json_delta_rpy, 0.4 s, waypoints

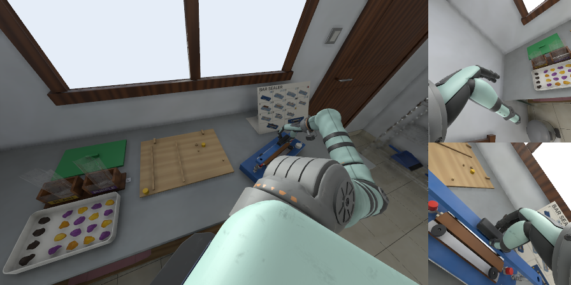R 92 -693 962, 1 0 -100, 98 -20 1, 18, tips 12 24 105, 19 55 105, 5 55 105. L 386 326 1345, 0 0 -100, -100 0 0, 81, tips 13 10 103, 18 -89 104, 3 -90 105. Base. Head -52 44. Camera 69 -67 1449, 41 -57 -72, -79 -62 4

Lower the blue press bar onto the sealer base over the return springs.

{"right": {"position": {"x": 0.7, "y": 1.1, "z": 1.9}, "grip": 0.04, "thumb": {"thumb_x": 1.1, "thumb_y": 10.3, "thumb_z": -2.9}, "index": {"index_x": -0.3, "index_y": -4.3, "index_z": -0.8}, "middle": {"middle_x": 0.3, "middle_y": -4.7, "middle_z": -1.4}}, "left": {"position": {"x": -0.2, "y": 0.5, "z": -0.1}, "rotation": {"roll": -0.1, "pitch": 0.0, "yaw": 0.0}}}
